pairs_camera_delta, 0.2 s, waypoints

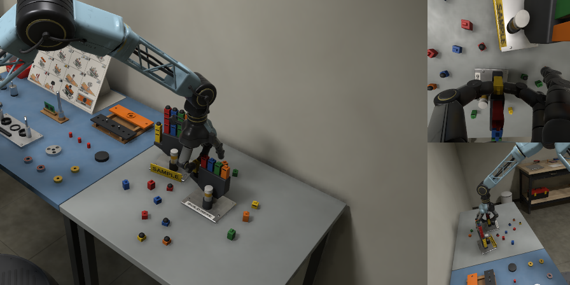R -57 72 1461, -4 79 61, 59 -47 65, 11, tips 0 -20 157, 30 95 177, 0 15 159, -30 96 176. Base. Camera 1022, 7 -81 -58

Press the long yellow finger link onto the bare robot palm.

position x=+0 y=+3 z=+2 rotation rx=+0.0 ry=+0.7 rz=-0.1 grip=-11 thumb thumb_x=+0 thumb_y=+13 thumb_z=-7 index index_x=+0 index_y=+0 index_z=+0 middle middle_x=+0 middle_y=-22 middle_z=-13 ring ring_x=+0 ring_y=+0 ring_z=+0 | base forward=+0 left=+0 turn_left=+0.0
